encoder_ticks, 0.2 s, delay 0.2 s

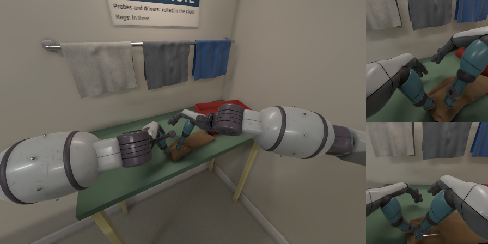R joints 99 65 -67 127 42 -44 84, 725 -131 74, 21 57 -79, 97 -3 24, 119, tips 22 -14 152, 30 128 154, 5 130 155. L joints 115 35 -90 123 23 -73 112, 728 -82 36, 28 -44 -85, -96 -14 -25, 85, tips 22 -5 153, 30 -110 154, 6 -111 154. Torso joints 269. Base. Head -17 33. Camera 266 -26 438, 80 -25 -54, -29 -96 0
3169,2789,1290,3495,2522,1545,3003,119,22,-14,152,30,128,154,5,130,155,3361,2448,1028,3451,2307,1216,3320,85,22,-5,153,30,-110,154,6,-111,154,269,0,0,2048,1854,2423

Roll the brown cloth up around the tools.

3167,2787,1290,3496,2518,1544,3006,119,22,-14,152,30,130,154,6,131,154,3360,2447,1027,3451,2305,1216,3320,86,21,-5,153,30,-111,154,6,-111,154,269,0,0,2048,1854,2423
